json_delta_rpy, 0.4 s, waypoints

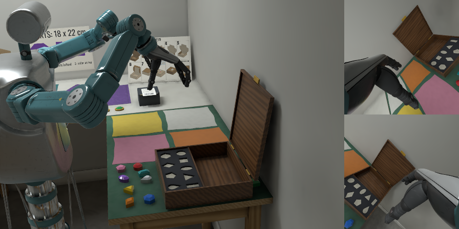R 495 -298 456, 0 0 -100, 100 0 0, 96, tips 15 -12 123, 21 106 124, 4 106 125. L 460 119 395, 0 0 -100, -97 24 0, 96, tips 15 12 123, 21 -106 124, 4 -106 125. Base. Camera 233 -1500 899, 20 89 -41, 97 -24 -5

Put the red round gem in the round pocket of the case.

{"right": {"position": {"x": -10.7, "y": 74.4, "z": -14.0}, "rotation": {"roll": 24.7, "pitch": 9.2, "yaw": -5.7}}, "left": {"position": {"x": 0.1, "y": 0.0, "z": 0.0}}, "base": {"forward": -0.1, "left": 0.0, "turn_left": 0.0}}
